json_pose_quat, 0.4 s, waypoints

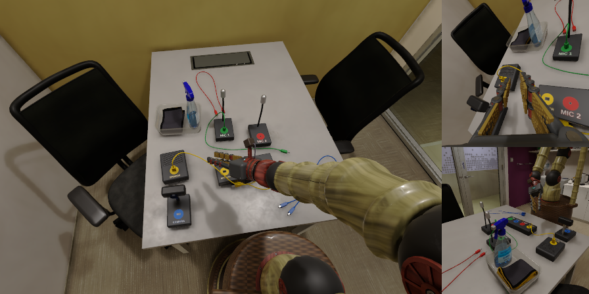R 403 235 184, 47 68 -57, 52 -73 -44, 22. Base. Head 3 58. Camera 41 196 855, 53 3 -85, 5 -100 0
{"arm": {"position": [0.403, 0.235, 0.184], "rotation": [0.321, -0.869, -0.177, -0.333], "gripper": 0.022}, "base": [0.000, 0.000, 0.000], "head": [0.054, 1.013]}

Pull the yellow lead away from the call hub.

{"arm": {"position": [0.393, 0.194, 0.189], "rotation": [0.254, -0.921, 0.051, -0.291]}, "head": [0.051, 1.013]}
